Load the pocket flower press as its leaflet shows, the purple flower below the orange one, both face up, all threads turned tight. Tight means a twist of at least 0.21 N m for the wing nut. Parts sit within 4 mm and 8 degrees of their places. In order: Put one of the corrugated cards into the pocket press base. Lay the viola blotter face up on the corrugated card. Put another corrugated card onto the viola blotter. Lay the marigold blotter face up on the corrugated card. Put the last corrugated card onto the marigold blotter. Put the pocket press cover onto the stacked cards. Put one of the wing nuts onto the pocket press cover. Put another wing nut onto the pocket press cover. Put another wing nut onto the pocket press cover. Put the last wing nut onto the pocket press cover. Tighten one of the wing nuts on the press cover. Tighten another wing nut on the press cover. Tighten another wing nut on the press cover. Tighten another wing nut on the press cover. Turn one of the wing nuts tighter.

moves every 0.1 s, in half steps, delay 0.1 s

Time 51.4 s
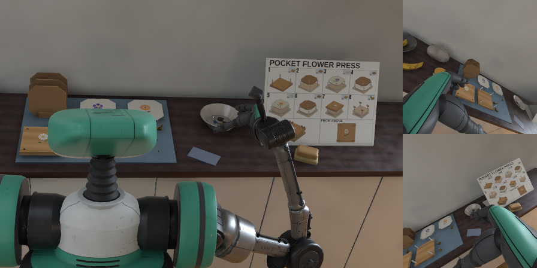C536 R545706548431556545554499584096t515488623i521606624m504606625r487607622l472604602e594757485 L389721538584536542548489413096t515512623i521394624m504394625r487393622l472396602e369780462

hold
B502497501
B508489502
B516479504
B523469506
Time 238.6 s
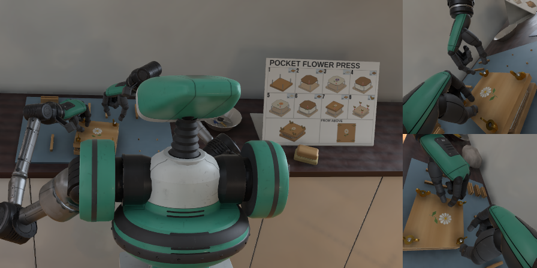C536 R464769628500600500409500542016t515525624i515569625m507543574r490540566l479539560e548758576 L440775616522591534449541424000t515464624i516442626m506457575r490460566l479461560e412778509

L502514501
hold
Lt501505501
Lt501506501
hold
Lt501507502
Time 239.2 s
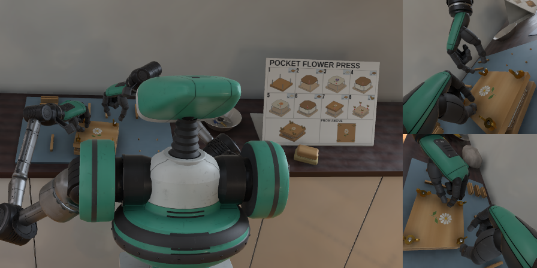C536 R464769628500600500409500542016t515525624i515569625m507543574r490540566l479539560e548758576 L439775616522591534449541424000t515461623i516442626m506457575r490460566l479461560e413778508

R502500501 Lt501508502
R502498501 Lt501509503
hold
Lt501510503
hold
Lt501511503
L502512501
L502516501t501512503
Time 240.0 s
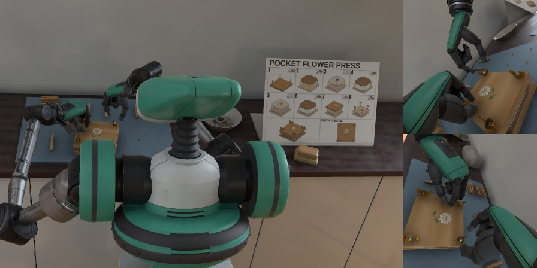C536 R464769628500600500409500542016t515525624i515569625m507543574r490540566l479539560e548758576 L440775616522591535449541424000t515462624i516442626m506457575r490460566l479461560e413778508

hold
L502518501498500499500t502513502
Lt502514502
L502518501t502515503
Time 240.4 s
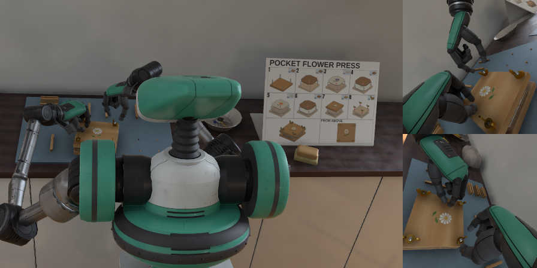C536 R464769628500600500409500542016t515525624i515569625m507543574r490540566l479539560e548758576 L439775616522591535450541424000t515461623i516442626m506457575r490460566l479461560e413779508

L502518501
Lt502516504
Lt502517504
hold
Lt502518504
R499502498499500504500t500506500i500496500e496512493 L502512501t502519503
R498500491499504510500t500511500i501490500e493528479 L502502501
R497500482499506518500t500505500i501490500e491548466 L501486502t502519503
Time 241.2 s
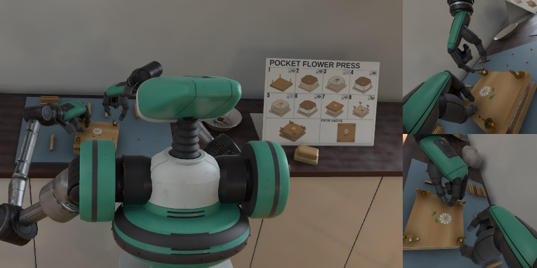C536 R464769627498600500409498542012t515528624i515567625m507543574r490540566l479539560e548761574 L440775616522591535450541424000t515462624i516442626m506457575r490460566l479461560e413778508

R497498474499508527500t500504500i500496500e488562451 L500466500498498501500t501518503
R496500468498510531500t500499500e485568440 L500460506491492502500t500517501i499494500
R497498466497512532500t501507498i501494498m500500499r500501499l500500499e485564432 L500468515486484506500t499504499i499489500
R499500466497512534500t500501500i500499500m499500500r500501500l500501500e488560428 L499488520479480509500t499495498
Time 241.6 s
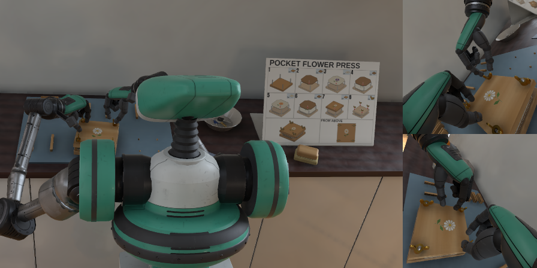C536 R463769622481598500413483547004t515533624i516560625m507543574r490540566l479539560e546772566 L440769617521592532451539422018t517482627i516441626m506457575r490460566l479461560e411776511

R498500468497512534500t500504499i500497499e491554427 L498498524477476508500t498491498
R497506472498510531500t501512496i502489496m500500497r500500498l500500498e495544434 L497502526478474511500t499494499
R496514476498508522500t500499500i500502500m500501500r500500501l500499500 L498504524478476511500
R498524483498504514500t500505499i500496499m500500499r500500499l500500499 L498504524478476511500
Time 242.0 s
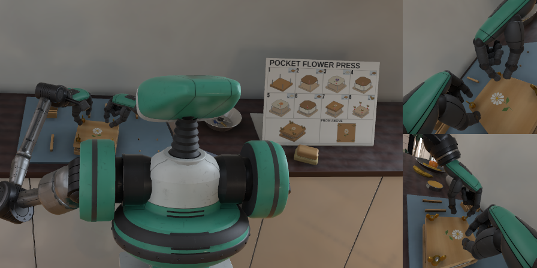C536 R461769616457590501425464555000t516540622i517554623m506543573r490541565l479540559e544783551 L439769621510598519464522409017t515477625i515431626m506456575r490460566l479461560e409770521

R500530492t499497501i499503501m500500497r500500497l501501497e517518482 L498504524478476511500
R501528498499500502500t500506498i501495498m500500497r500500497l501501497e520510495 L499502520481480507500
R500520500t499496502i499505502m500500502r500500502l500500502e515506498 L500502516486484506500
R500512500t500504499i500498500m500500502r499500502l500499502 L500500508493490504500
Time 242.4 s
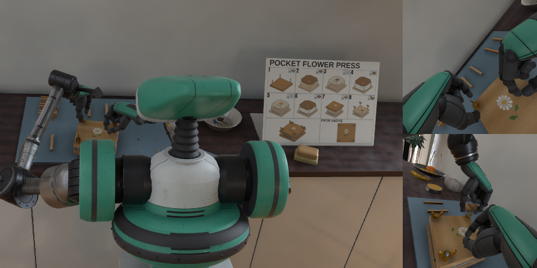C536 R461774614452588501428460557000t516540623i517554623m506544571r491540562l479540556e547787546 L438770626502600504478504402016t515476625i515431626m506456575r490460566l479461560e411766531

Rt500503500i500498500m500500498r499501498l500500499 L499500502
Rt500496501i500503501m500500502r500500501l500500501
Rm500500502
Rr500500502
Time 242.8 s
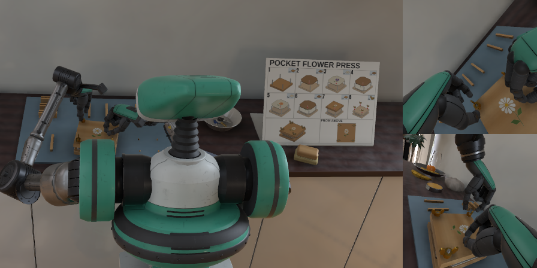C536 R461776614451587501428459557000t515540623i516555624m506544572r490541563l479539557e548788545 L438770627500600501483501401016t515476625i515431626m506456575r490460566l479461560e412765534

Rm500500501r500500501
R501500498
hold
R499500498t500498500
Rt500498501
Rt500497501
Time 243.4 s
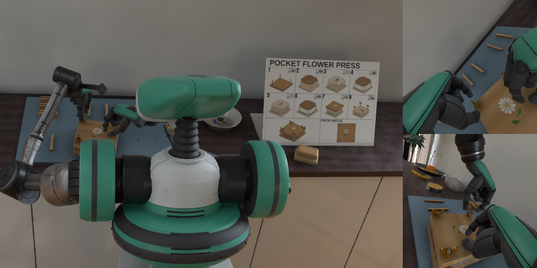C536 R461776614451587501428459557000t515537624i516558625m506544575r490540566l478539559e548788545 L438770627500600501483501402016t515476625i515431626m506456575r490460566l479461560e412765534

hold
R500502500
R500506500
R500512500
R500514500
R500516500t499496501
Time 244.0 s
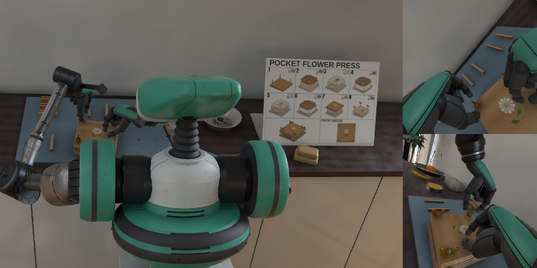C536 R461776613451587501428459556000t515537624i516558625m506544575r490540566l478539559e548788545 L438770626500600501483501402016t515476625i515431626m506456575r490460566l479461560e412765534

R498516501t499494501
R498518501t498493502
Rt498492502
Rt497490503
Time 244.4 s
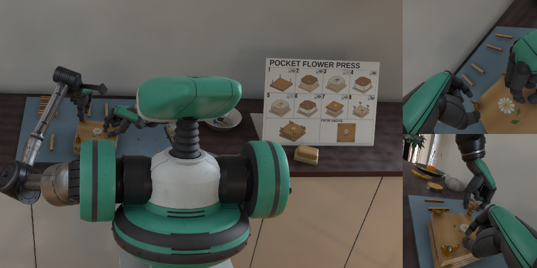C536 R461776613451587501428459556000t516540623i516558625m506544575r490540566l478539559e548788545 L438770626500600501483501402016t515476625i515431626m506456575r490460566l479461560e412765534

Rt497489503
Rt497488503
Rt497487503 L498502501498500499500
Rt496486503 L489504495
R496518501t496485504 L478506490
R496520501t496484504 L473508486499500502500
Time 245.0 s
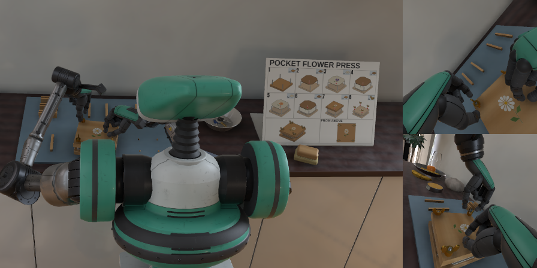C536 R461776613451587502429459556000t516540623i516558625m506544575r490540566l478539559e548788545 L436770625500600500483500402016t515476625i515431626m506456575r490460566l479461560e411765532

R498520501t496483504 L475512485498500501500
L484520491
Rt496481503 L492522498
L498514501
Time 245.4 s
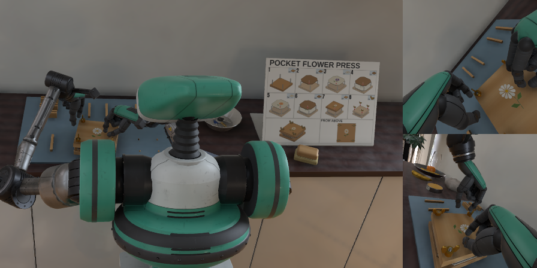C536 R461776613451587502429458556000t516540624i516558625m506544575r490540566l478539559e548788544 L432774623500600499483499402016t515476625i515431626m506456575r490460566l479461560e409766529

Rt496480503
Rt496479503
Rt496478503
Rt496478503
Rt496477503
L499502504
Rt495477503
L499502504
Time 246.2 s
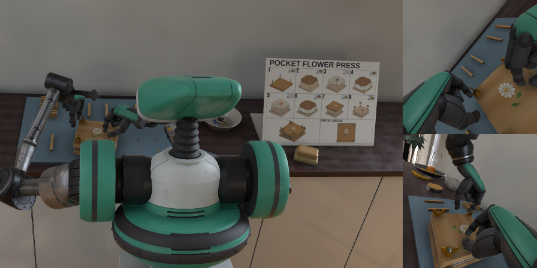C536 R461776613451587502429458556000t516538623i516558625m506544575r490540566l478539559e548788545 L432774623499600499483499402016t515476625i515431626m506456575r490460566l479461560e409766529

Rt495476503
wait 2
Rt495475503 L504500509
L510500515
L513502512
